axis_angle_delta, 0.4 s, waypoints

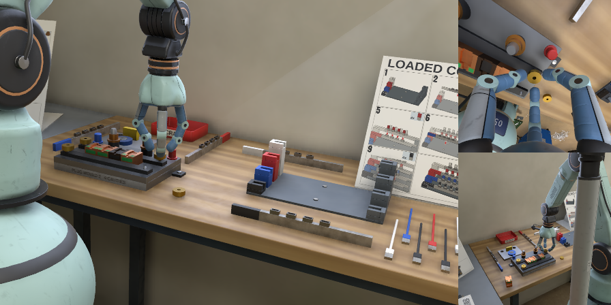R 382 -25 66, 0 1 -100, 1 -100 0, 30, tips 0 -23 146, 20 11 146, -20 12 147. Base. Camera -483 -500 381, 89 34 -31, 37 -92 7

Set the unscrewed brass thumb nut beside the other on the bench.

position: 0.0 0.0 -0.3; rotation: 0.00 0.00 -1.00 54.7; thumb: 0.0 0.0 0.0; index: 0.0 -0.1 0.0; middle: 0.0 0.0 0.0
